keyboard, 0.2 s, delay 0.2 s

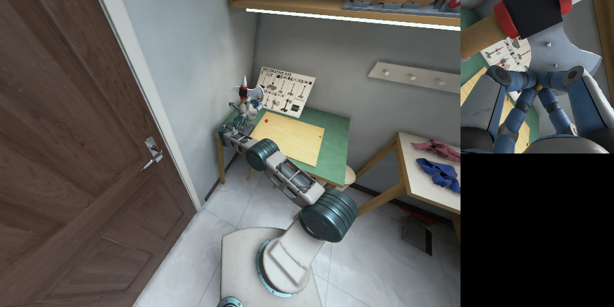R 147 501 809, 47 1 88, 83 -35 -44, 12, tips 0 -15 157, 15 0 157, 0 15 157, -15 0 157. Base. Camera 771, 0 77 64, 100 0 0

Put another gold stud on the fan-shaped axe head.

> d3 w3 q2 x12
